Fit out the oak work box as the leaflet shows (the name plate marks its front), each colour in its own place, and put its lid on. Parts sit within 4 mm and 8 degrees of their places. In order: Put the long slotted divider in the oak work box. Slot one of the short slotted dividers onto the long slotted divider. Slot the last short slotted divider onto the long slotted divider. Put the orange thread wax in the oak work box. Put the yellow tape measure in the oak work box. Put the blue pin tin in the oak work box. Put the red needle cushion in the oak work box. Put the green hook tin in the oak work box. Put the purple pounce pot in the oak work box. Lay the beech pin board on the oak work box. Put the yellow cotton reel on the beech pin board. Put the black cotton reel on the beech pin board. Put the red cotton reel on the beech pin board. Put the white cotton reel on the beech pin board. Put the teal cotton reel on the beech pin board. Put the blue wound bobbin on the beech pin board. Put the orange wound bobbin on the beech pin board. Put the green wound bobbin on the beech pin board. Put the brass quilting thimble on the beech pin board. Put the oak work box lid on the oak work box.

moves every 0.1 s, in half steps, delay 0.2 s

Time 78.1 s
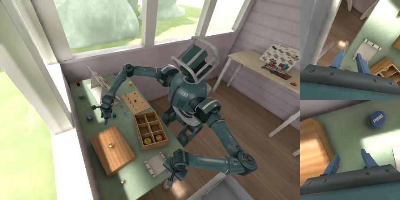C544 R425725411474596489451497587066e470653484 L546705311500600500426500567040e620657310

R408504534495518509500
R419504531496516507500
R435502527497512505500
R456502516495508504500
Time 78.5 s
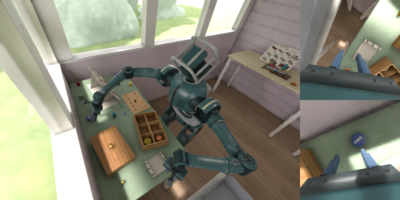C544 R404726420468594489463499593066e470658482 L546705311500600500426500567040e620657310

R474502508
hold
hold
hold
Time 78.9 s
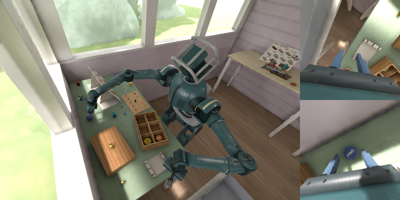C544 R393726424465593488469500595066e470661477 L546705311500600500426500567040e620657310

hold
hold
R499516497
R499532495
R500542496
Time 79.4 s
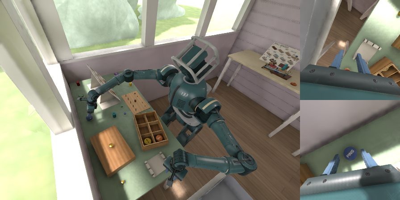C544 R393726424465593488469500595066e470661477 L546705311500600500426500567040e620657310

R499540497
R500534500
R500524500
R500514500
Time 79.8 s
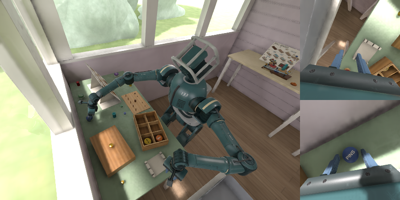C544 R393735424465593488469500595066e471667474 L546705311500600500426500567040e620657310

hold
hold
R500500500502500501460
R500500500502500501460
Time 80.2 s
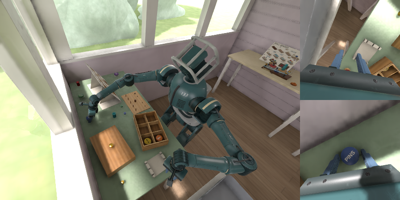C544 R393738424465593488469500595066e471668473 L546705311500600500426500567040e620657310

R500500500500500500460
R500498500500500500460
R500500500500500500490
R500500500500500500490
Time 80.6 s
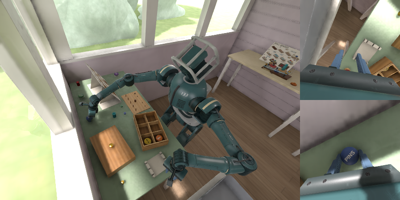C544 R393738423464593489469500595050e471668473 L546705311500600500426500567040e620657310

R500500500500500500490
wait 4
R500480500
R503458499
R511436493
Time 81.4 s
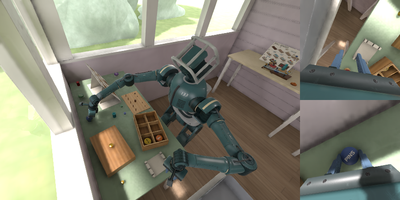C544 R393738423464593489469500595049e471668473 L545705311500600500426500567040e620657310

R525426485
R547432474
R567448465498502499500
R580472459
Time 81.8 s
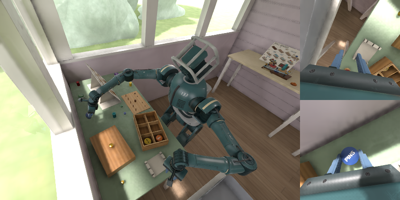C544 R397723421464593489469499595049e470660478 L545705311500600500426500567040e620657310

R586490453
R587498451e501478494
R589498450e503476488
R588500452
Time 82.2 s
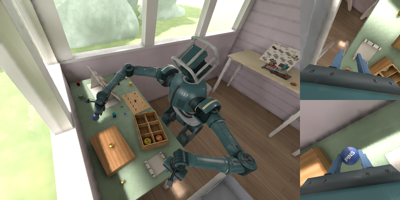C544 R417718410464592488470500595049e470651483 L545705311500600500426500567040e620657310

R587502451
R587502451
R588500452
R587498454
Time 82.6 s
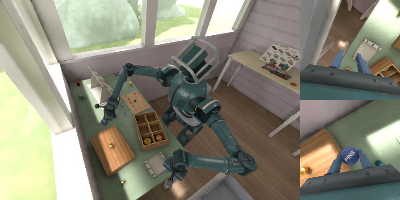C544 R437718399464593488470500595049e471648478 L545705311500600500426500567040e620657310

R587500451
R587500451e512488447
R588500452
R588500452
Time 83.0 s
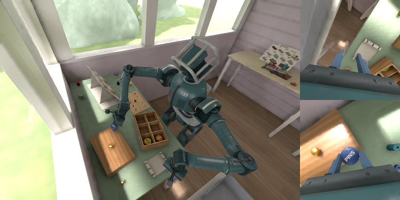C544 R457718389464593488470500595049e473646468 L545705311501600500426500567040e620657310

R588500452500500500500
R586500453
R586500453
R578500458
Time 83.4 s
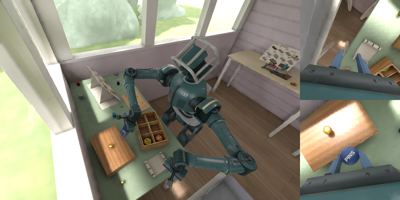C544 R474718380464593488470500595049e476645458 L545705311500600500426500567040e620657310

R565500464
R546500473
R530500485
R514500492
